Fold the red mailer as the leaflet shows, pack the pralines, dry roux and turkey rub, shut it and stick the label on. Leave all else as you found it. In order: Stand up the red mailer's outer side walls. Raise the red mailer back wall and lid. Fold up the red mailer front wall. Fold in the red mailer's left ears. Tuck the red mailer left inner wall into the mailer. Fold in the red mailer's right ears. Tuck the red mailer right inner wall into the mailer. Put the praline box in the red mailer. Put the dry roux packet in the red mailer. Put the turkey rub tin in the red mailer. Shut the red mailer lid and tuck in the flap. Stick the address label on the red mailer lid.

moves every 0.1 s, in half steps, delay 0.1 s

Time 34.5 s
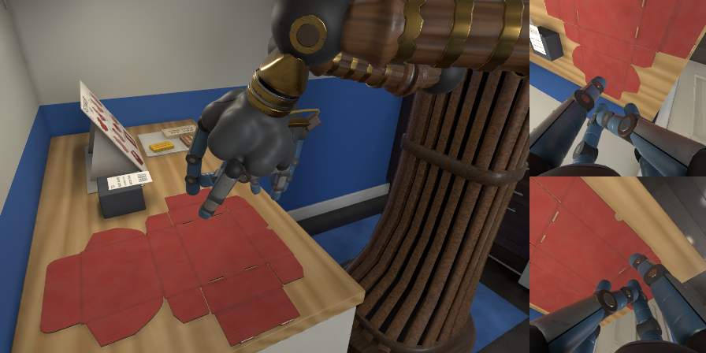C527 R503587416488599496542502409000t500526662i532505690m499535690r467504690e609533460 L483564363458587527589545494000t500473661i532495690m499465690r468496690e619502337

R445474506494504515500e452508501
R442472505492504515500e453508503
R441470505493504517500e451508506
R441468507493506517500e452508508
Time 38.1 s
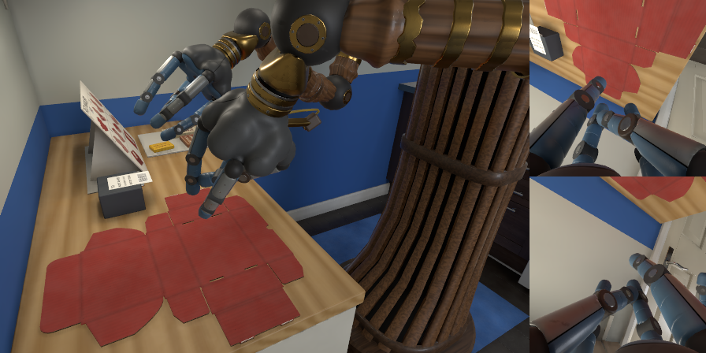C527 R450547405438553442550470419000t500526662i532505689m499535690r467504690e557559515 L483564363458587527589545494000t500473661i532495690m499465690r468496690e620502337

R480458511492494496500e438474510
R482462515494494496500e439474514
R482466516494494496500e441474518
R484472520496494495500e442474522
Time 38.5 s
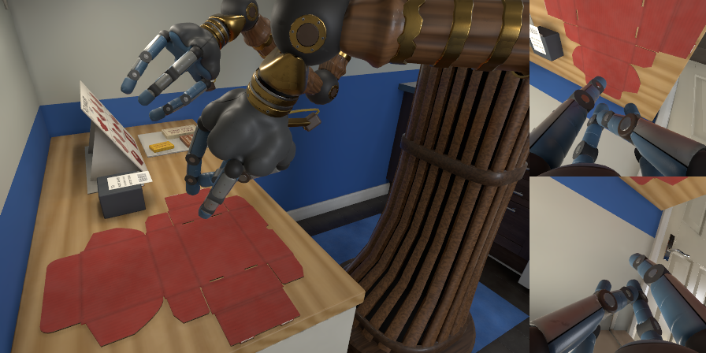C527 R445537406442551436552464423000t500526662i532505689m499535690r467504690e547556519 L483564363458587527589545494000t500473661i532495690m499465690r468496690e620502337

R482474523496494495500e443472525
R485478524498494494500e444472529
R487482525498494494500e445470531
R491486524498494494500e446468533
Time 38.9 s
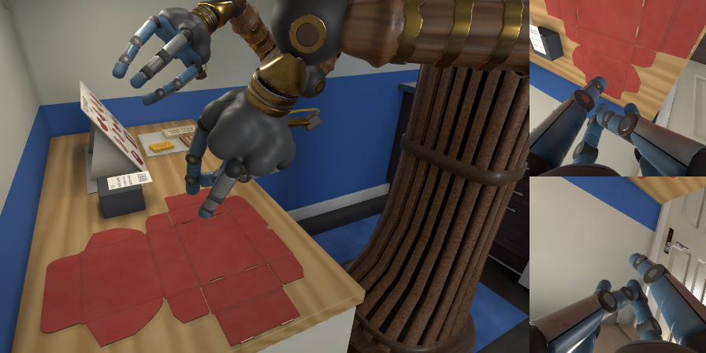C527 R441531411446552433554460426000t500526662i532505689m499535690r467504690e538552525 L483564363458587527589545494000t500473661i532495690m499465690r468496690e620502337

R494490521499494492500e444466535
R499492515498494488500e441460537
R504498507498494482500e437454538
R509504501497494478500e435448539
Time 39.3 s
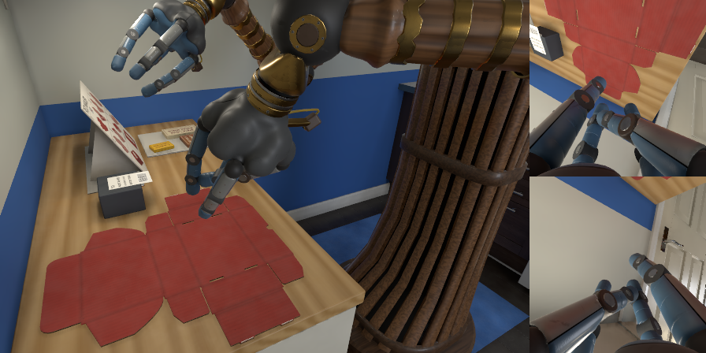C527 R440528414452554431554456428000t500526662i532505689m499535690r467504690e529547534 L483564363458587527589545494000t500473661i532495690m499465690r468496690e620502337

R514512497496494476500e436446536
R516518497497496473500e439444533
R518520496499498471500e441442526
R516524499501500470500e446442522
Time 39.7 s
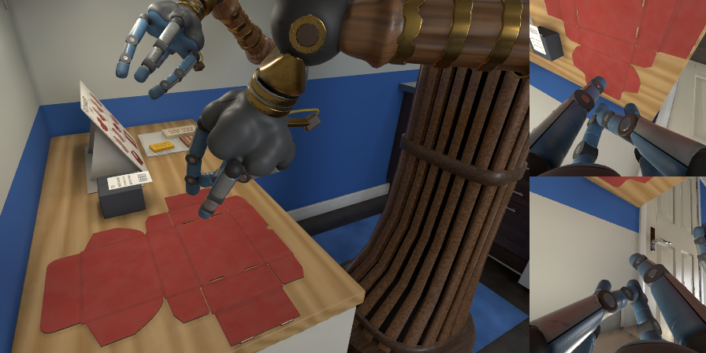C527 R442531413464560428547445431000t500526662i532505689m499535690r467504690e518538544 L483564363458587527589545494000t500473661i532495690m499465690r468496690e620502337

R513528502501502472500e449442519
R511528507503506472500e453444518
R511530513503508472500e457444517
R508532516503508472500e461444515
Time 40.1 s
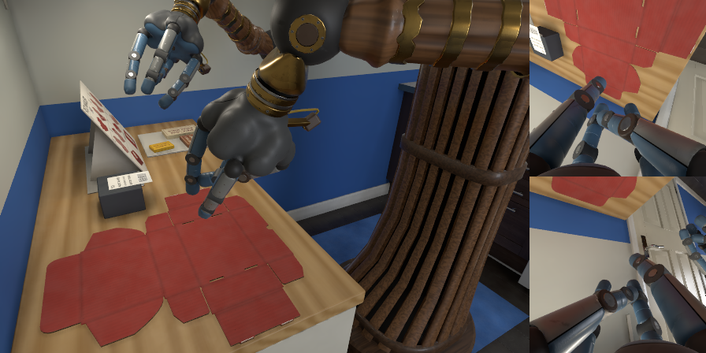C527 R445537414475567430532437429000t500526662i532505689m499535690r467504690e509528551 L483564363458587527589545494000t500473661i532495690m499465690r468496690e620502337

R503534522506508473500e462446513
R503534527506510475500e466448511
R499532530506512475500e470450510
R496530533507512477500e471452508
